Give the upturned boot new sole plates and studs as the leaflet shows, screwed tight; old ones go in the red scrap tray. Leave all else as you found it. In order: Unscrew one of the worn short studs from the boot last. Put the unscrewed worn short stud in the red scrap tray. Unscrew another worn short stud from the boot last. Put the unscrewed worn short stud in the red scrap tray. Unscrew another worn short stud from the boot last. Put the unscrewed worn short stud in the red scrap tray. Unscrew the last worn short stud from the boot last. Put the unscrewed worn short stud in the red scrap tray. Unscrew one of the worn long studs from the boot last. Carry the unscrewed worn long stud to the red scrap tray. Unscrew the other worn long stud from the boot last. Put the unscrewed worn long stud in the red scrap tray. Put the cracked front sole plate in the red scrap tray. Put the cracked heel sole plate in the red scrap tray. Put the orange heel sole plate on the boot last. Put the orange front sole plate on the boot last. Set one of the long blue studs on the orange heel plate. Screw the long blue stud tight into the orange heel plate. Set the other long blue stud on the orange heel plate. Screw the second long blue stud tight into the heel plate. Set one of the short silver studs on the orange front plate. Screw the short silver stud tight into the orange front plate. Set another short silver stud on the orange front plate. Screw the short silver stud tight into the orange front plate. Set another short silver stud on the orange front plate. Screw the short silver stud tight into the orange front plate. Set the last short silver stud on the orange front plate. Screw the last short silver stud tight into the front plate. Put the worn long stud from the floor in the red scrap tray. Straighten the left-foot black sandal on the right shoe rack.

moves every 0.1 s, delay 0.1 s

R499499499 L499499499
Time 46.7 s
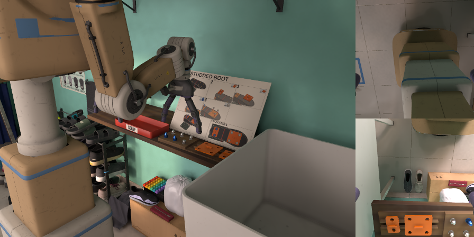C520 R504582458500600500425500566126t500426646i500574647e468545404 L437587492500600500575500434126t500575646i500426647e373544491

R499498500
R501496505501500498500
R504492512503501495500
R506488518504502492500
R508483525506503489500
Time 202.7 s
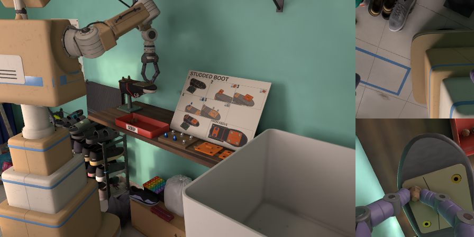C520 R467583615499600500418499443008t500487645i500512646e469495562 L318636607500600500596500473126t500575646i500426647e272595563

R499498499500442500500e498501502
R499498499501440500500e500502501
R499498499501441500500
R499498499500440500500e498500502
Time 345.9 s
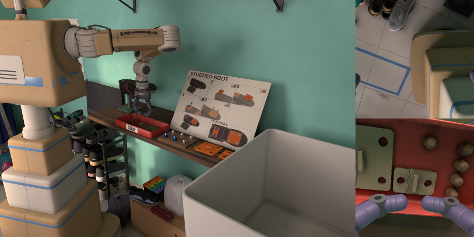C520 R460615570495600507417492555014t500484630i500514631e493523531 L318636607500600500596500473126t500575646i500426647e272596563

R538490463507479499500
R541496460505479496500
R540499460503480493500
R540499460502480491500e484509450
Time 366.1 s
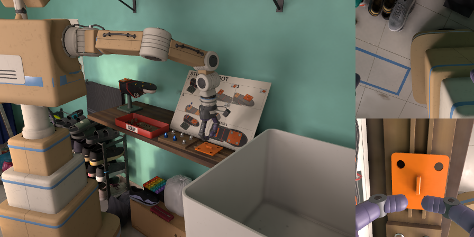C520 R533615500507600506437509423014t500484630i500515631e483523476 L318636607500600500596500473126t500575646i500426647e272595563

R499514499495500506500
R499518500495500505500
R499518499
R499515498
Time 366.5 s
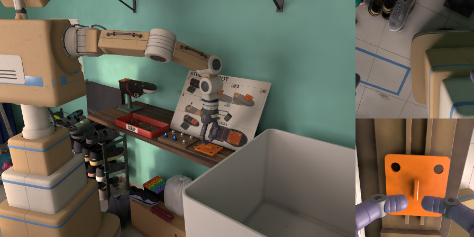C520 R533621500500600501437501422014t500484630i500515631e488524483 L318636607500600500596500473126t500575646i500426647e272595563

R499511499500500500500
R498505500
hold
hold
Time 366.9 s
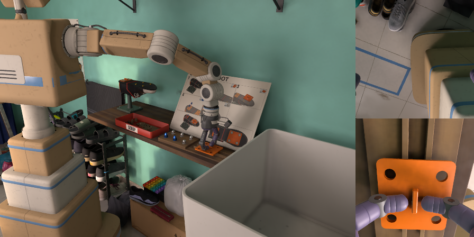C520 R533626499500600500437500422013t500485630i500514630e489526486 L318636607500600500596500473126t500575646i500426647e272595563

Rt500505500i500495500
R499499499
hold
Rt500503501i500496501
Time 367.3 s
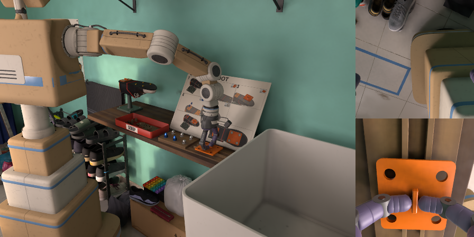C520 R533626499500600500437500422005t500489629i500511630e489526486 L318636607500600500596500473126t500575646i500426647e272595563

Rt500498501i500500501
Rt500500499i500498499
Rt500501498i500496497
hold
Rt500503499
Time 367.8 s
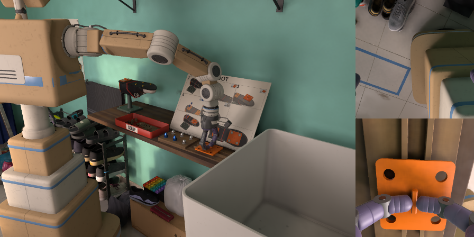C520 R533626499500600500437500422003t500489629i500509629e489526486 L318636607500600500596500473126t500575646i500426647e272595563

Ri500496499
Rt500502500
hold
R499495500t500502499
R499492500
R498489499
R498488499
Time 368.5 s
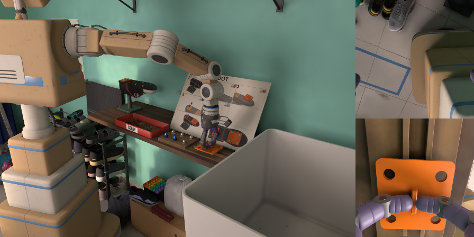C520 R533625499500600500437500422002t500490629i500509630e489525486 L318636607500600500596500473126t500575646i500426647e272595563

R499488499
R499489499
R499492500
hold
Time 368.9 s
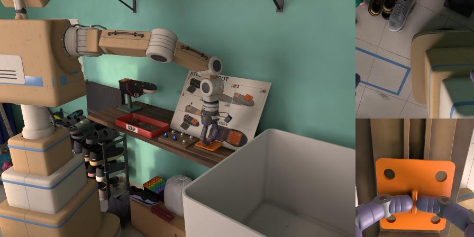C520 R533621499500600500437500422002t500490629i500509630e488524484 L318636607500600500596500473126t500575646i500426647e272595563

hold
hold
R497488500504500496500e491500481
R493478503507500492500
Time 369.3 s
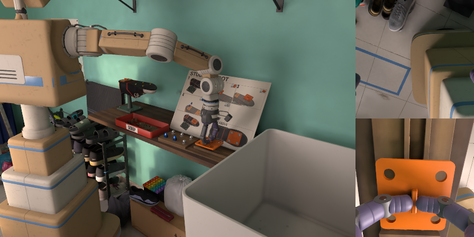C520 R533620500500600501437501422002t500490629i500509630e488524484 L318636607500600500596500473126t500575646i500426647e272595563

R482477512508500493500
R472482523507500496500
R467490530505500499500
R464496533503500501500e495506494
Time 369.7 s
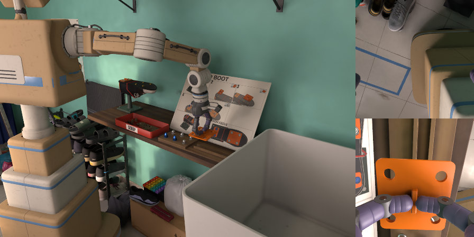C520 R525612507510599511438514423002t500490629i500509630e479523470 L318636607500600500596500473126t500575646i500426647e272595563

R463499534502500502500e500506501
R464499533502500503500e504506503
R463499534502500504500
R463499533502500504500
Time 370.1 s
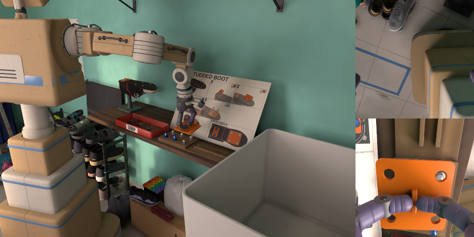C520 R510611521508599513437515424002t500490629i500509630e478525469 L318636607500600500596500473126t500575646i500426647e273595563

R462498533501500504500
R463498533501500504500
R464498533501500504500
R463499534501500505500e515504528
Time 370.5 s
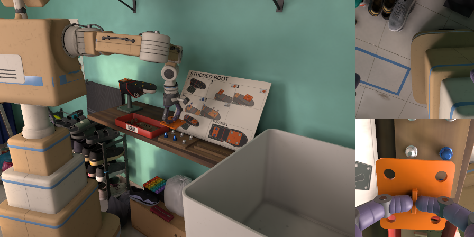C520 R495611536503599515436513424002t500490629i500509630e483525475 L318636607500600500596500473126t500575646i500426647e273595563

R464499533500500505500e516504532
R463498534500500505500
R463496533500500505500
R463494533500500506500
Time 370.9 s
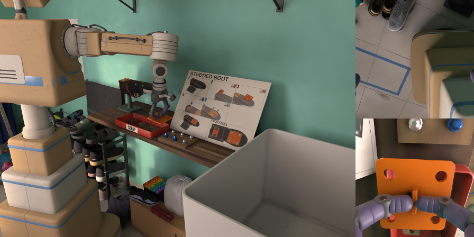C520 R480611551496599515435509424002t500490629i500509630e490526489 L318636607500600500596500473126t500575646i500426647e272595563

R464489532502499507500
R465483531503499507500
R468476529501500504500
R470471527496500501500
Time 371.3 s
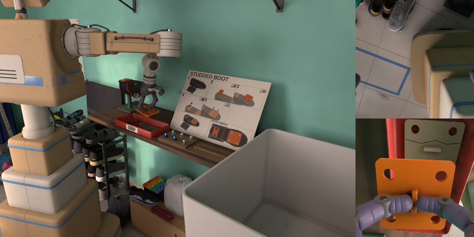C520 R465606565488598517435505424002t500490629i500509630e494525504 L318636607500600500596500473126t500575646i500426647e272595563

R471466526493500498500e498480560
R473463524493500495500e491467561
R475462522493500494500e483458557
R476462523493500494500e475452552
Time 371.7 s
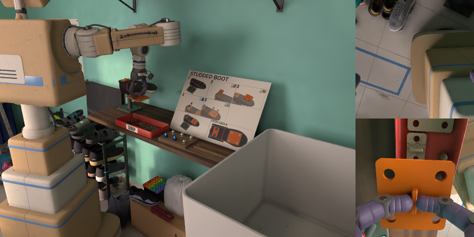C520 R454592576492599508435501424002t500490629i500508630e493517528 L318636607500600500596500473126t500575646i500426647e272595563

R481465529494501494500e469450545
R488469535496501495500e465454537
R499479541498500498500e467464528
R508487545e473478524
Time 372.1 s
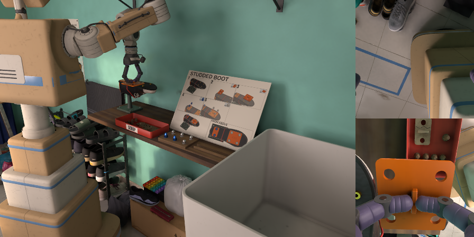C520 R447579589500600500435500424002t500490629i500508630e481497547 L318636607500600500596500473126t500575646i500426647e272595563

R515494545e479493523
R518499543501500500500
R516507537
R513513530
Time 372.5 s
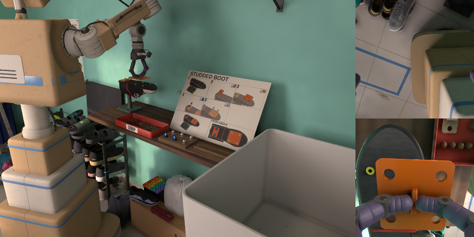C520 R454577608499600499434499424002t500490629i500508630e471491557 L318636607500600500596500473126t500575646i500426647e272595563

R508517517
R503516505
R500510499
hold
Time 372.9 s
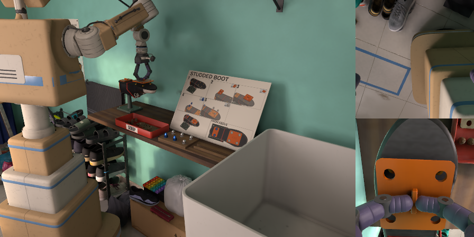C520 R457584615500600500435499424002t500490629i500508630e468496564 L318636607500600500596500473126t500575646i500426647e272595563

hold
hold
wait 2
R500499497
hold
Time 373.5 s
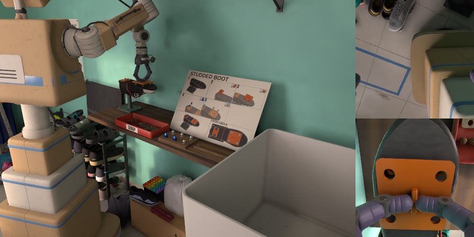C520 R457584615500600500435500424002t500490629i500508630e468496564 L318636607500600500596500473126t500575646i500426647e272595563

hold
hold
R499500499
R499502499
R499502499500501500500
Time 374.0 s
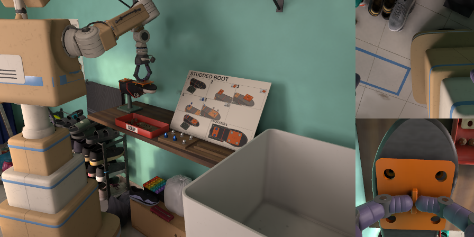C520 R457585614500600500435500424002t500490629i500508630e469497564 L318636607500600500596500473126t500575646i500426647e272595563

R499502500
R499501500
R499500499
R499500498
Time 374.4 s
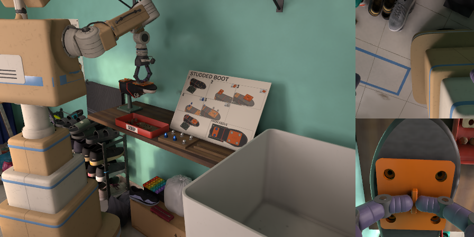C520 R457586615500600500434500425002t500490629i500508630e469498564 L318636607500600500596500473126t500575646i500426647e272595563

hold
R500500499
hold
hold
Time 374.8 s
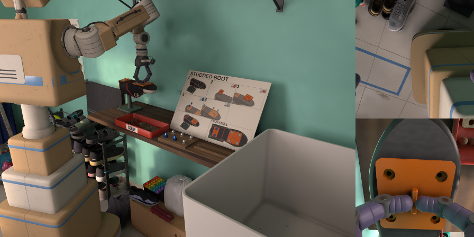C520 R457587614500600500434500425002t500490629i500508630e469498564 L318636607500600500596500473126t500575646i500426647e272595563

R499498499
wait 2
R499499499
R499500499
Ri500495497
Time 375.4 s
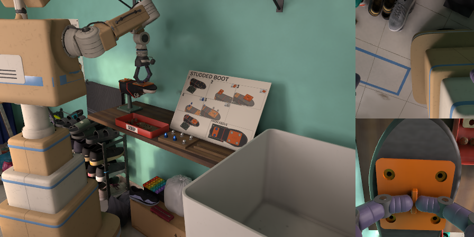C520 R457587614500600500434500425002t500490629i500508630e469498564 L318636607500600500596500473126t500575646i500426647e272595563

hold
R499499499
hold
hold
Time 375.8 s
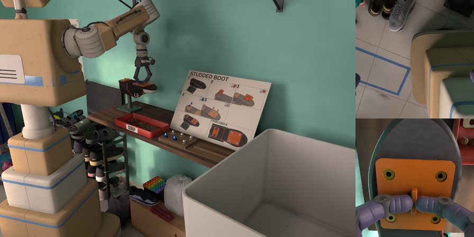C520 R457587614500600500434500425002t500490629i500508630e469498564 L318636607500600500596500473126t500575646i500426647e272595563

hold
Rt500501500i500498499
Rt500501500i500499500
Rt500498500i500502500
Rt500496500i500504500
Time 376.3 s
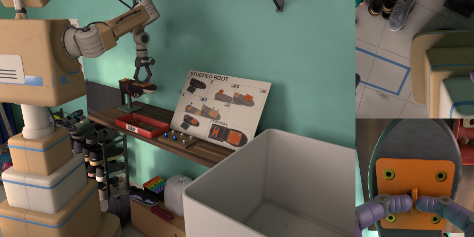C520 R457587614500600500434500425003t500489630i500509630e469498564 L318636607500600500596500473126t500575646i500426647e272595563

Rt500496499i500504499
Rt500498500i500504500
Rt500499500
Ri500502501
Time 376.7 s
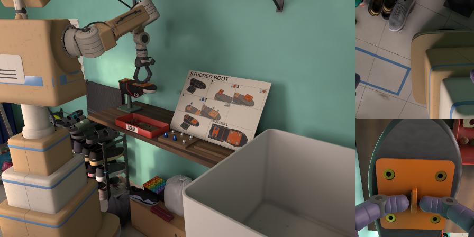C520 R457587614500600500434500425011t500485629i500513630e469498564 L318636607500600500596500473126t500575646i500426647e272595563

hold
R500498499
R500493499
R499483499
R499475499
R499470498
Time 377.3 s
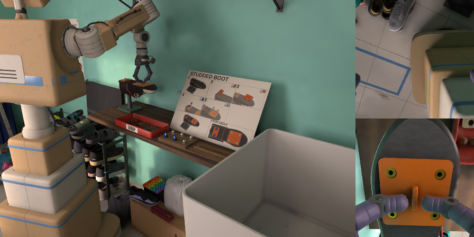C520 R457584615500600500434500425013t500485630i500514631e469497564 L318636607500600500596500473126t500575646i500426647e272595563

R499475499
R499488499
R499496499
hold
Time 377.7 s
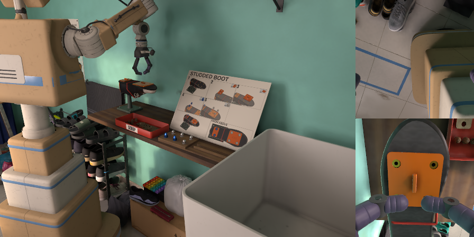C520 R457575615500600501434500425013t500485630i500514631e467492562 L318636607500600500596500473126t500575646i500426647e272595563

hold
Rt500497503i500503502
Rt500485512i500515511
Rt500465518i500536518
Rt500453514i500548514
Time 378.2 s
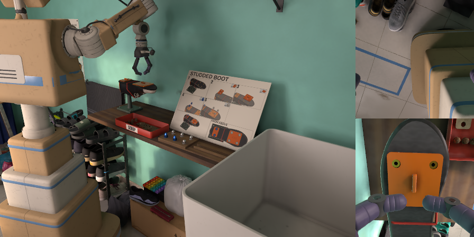C520 R457575614500600500434500425021t500480634i500518634e467492562 L318636607500600500596500473126t500575646i500426647e272595563

Rt500461505i500543505
Rt500474498i500527498
hold
hold
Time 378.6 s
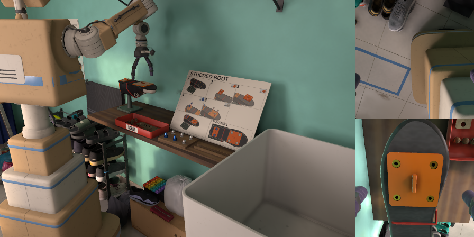C520 R457575614500600500434500425121t500431648i500569648e467492562 L318636607500600500596500473126t500575646i500426647e272595563

hold
Rt500499500i500501500
R498497494500501499500t500512500i500488500
R494495485500505499500
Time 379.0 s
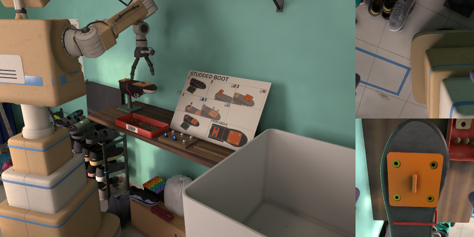C520 R457575614500600500434500425126t500426646i500573647e467492562 L318636607500600500596500473126t500575646i500426647e272595563

R488494473500515500500t500511499i500489499e512495484
R483496461500529501500t500507499i500490499e516494478
R481500451500540500500t500506500i500489500e517494474
R482504446499546500500t500506500i500488500e517497473
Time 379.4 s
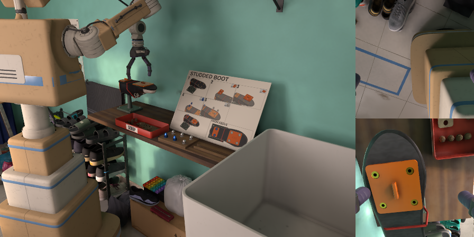C520 R453574604500600501419501442102t500440646i500559646e472490555 L318636607500600500596500473126t500575646i500426647e272595563

R489514445500549503500t500506500i500487500e523509471
R503527452501549506500t500507500i500488500e532525466
R514538459502550509500t500508500i500488500e537541459
R522544466503550510500t500508500i500488500
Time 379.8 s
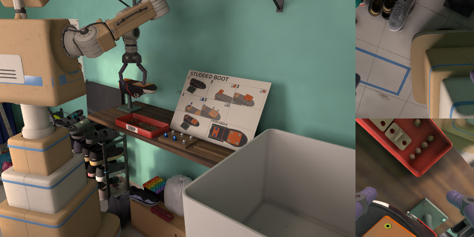C520 R449580583498600503400498507080t500448646i500544646e482494542 L318636607500600500596500473126t500575646i500426647e272595563

R527546469504542510500t500508500i500488500
R528545470506528510500t500508500i500488500
R528539468505514505500t500509500i500488500
R531532462501506499500t500511500i500488500
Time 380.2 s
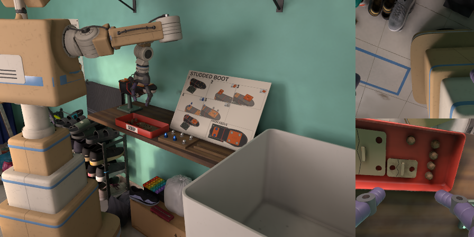C520 R459600570487598514423481561056t500458646i500530647e494516517 L318636607500600500596500473126t500575646i500426647e272595563

R532522458498501495500t500512500i500495500
R533513454498500494500t500512500i500495500e489520449
R533506453499500494500t500512500e484506447
R534501450500500493500t500501499i500496499e479495446
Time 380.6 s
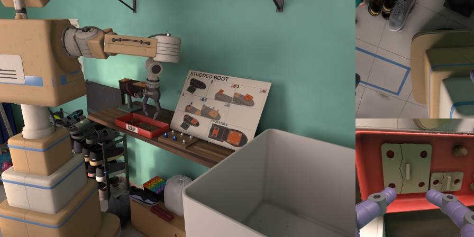C520 R471610555489598514426483565034t500470646i500521647e491529493 L318636607500600500596500473126t500575646i500426647e272595563

R531499454500500493500t500503498i500491497e479488454
R526500461500500494500t500501500i500499500e480487466
R520503472497499496500t500506500i500496499
R513508482495500497500t500506500i500496499
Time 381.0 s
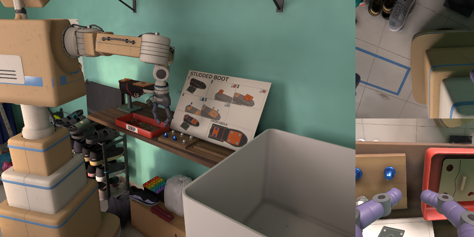C520 R485612535498599515425489565022t500477645i500515645e482526474 L318636607500600500596500473126t500575646i500426647e272595563

R506509492495500498500t500503501i500503501
R501504497497500499500
hold
hold
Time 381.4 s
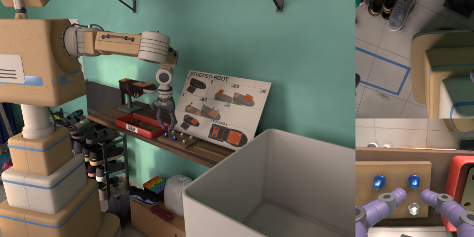C520 R490615529501600509425495565017t500482646i500515646e482525474 L318636607500600500596500473126t500575646i500426647e273595563

hold
hold
hold
R499498501
hold
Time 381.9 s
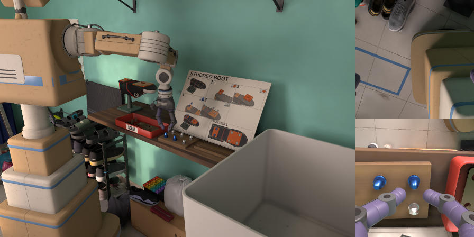C520 R490615529501600509425495566019t500482646i500518646e482525474 L318636607500600500596500473126t500575646i500426647e272595563

hold
hold
R498507499496498500500
R498514498492497500500
R498516499493498500500
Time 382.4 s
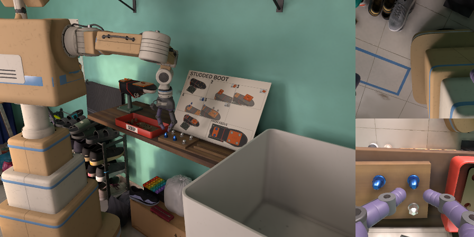C520 R490616529501600507424496565019t500482646i500518646e484525476 L318636607500600500596500473126t500575646i500426647e272595563

R499513499497499500500
R499507499
hold
R499499499500500500500
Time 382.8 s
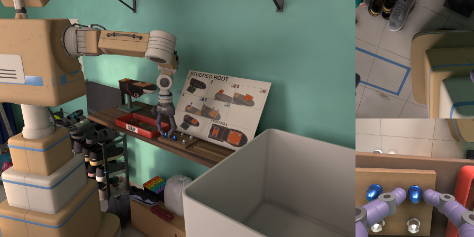C520 R490622528500600500423500563019t500482646i500518646e487525483 L318636607500600500596500473126t500575646i500426647e272595563

hold
Rt500506500i500495500
hold
Rt500506500
Rt500506500i500495500
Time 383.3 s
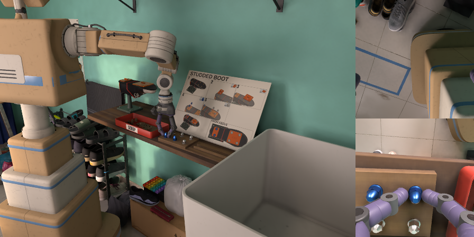C520 R490622528500600500423500563013t500485646i500515647e487525483 L318636607500600500596500473126t500575646i500426647e272595563

R498499500t500508497i500489496
Rt500516492i500478489
R499498500t500521488i500469482
R499493500
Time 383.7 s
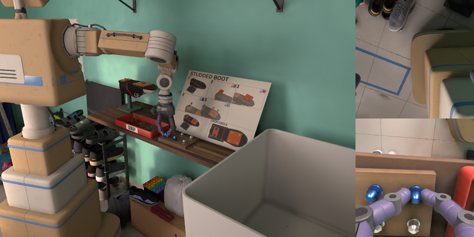C520 R489622528500600500423500563009t500488647i500514647e487525483 L318636607500600500596500473126t500575646i500426647e272595563

R499488500501500500500t500521489i500469483
R499482498505500499500
R499480498508500499500
R498485498506500500500
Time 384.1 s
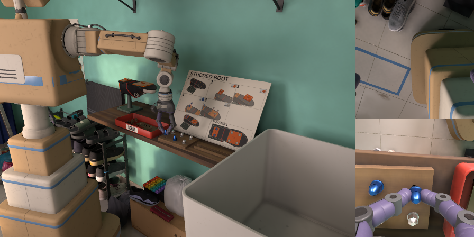C520 R490618528500600503423499563007t500489646i500513646e485525479 L318636607500600500596500473126t500575646i500426647e272595563

R499494500503500500500
hold
hold
R495492504503499500500
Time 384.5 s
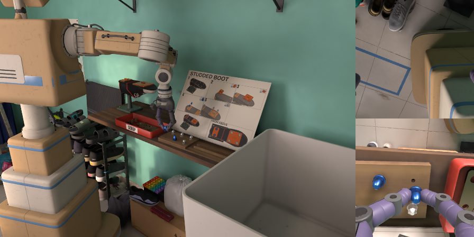C520 R490615529501600509423495563007t500489646i500513646e482524474 L318636607500600500596500473126t500575646i500426647e273595563

R490486512506498501500e496504494
R482489524505497502500
R475494535502495503500
R470497543500493504500
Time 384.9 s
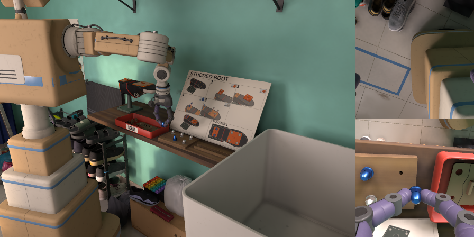C520 R487612532500599514422491561007t500489646i500513646e483525475 L318636607500600500596500473126t500575646i500426647e272595563

R467498547499492505500
R466496547500492504500
R464493545501492504500
R463488542501492503500
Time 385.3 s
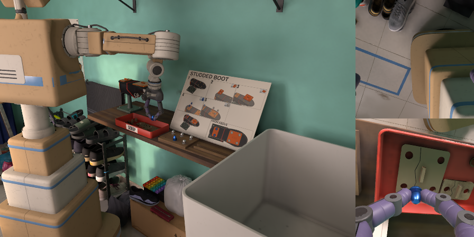C520 R474611551493599513416487553007t500489646i500513646e492526497 L318636607500600500596500473126t500575646i500426647e272595563

R462483541500492501500
R459478540496492498500e497488576
R459474538493493494500e484472589 Le501500500
R459471537492493491500e468457590
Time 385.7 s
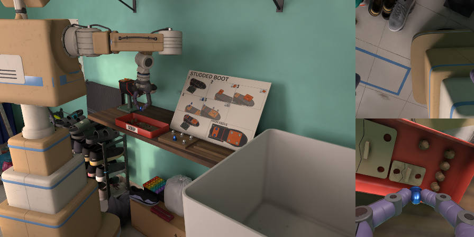C520 R457605572489599510410486542007t500489646i500513646e494524524 L318636607500600500596500473126t500575646i500426647e272595563

R460471534493492492500e457449575
R460470533496492495500e453448556
R460470533499492498500e454455540
R460471534500492500500e457468531
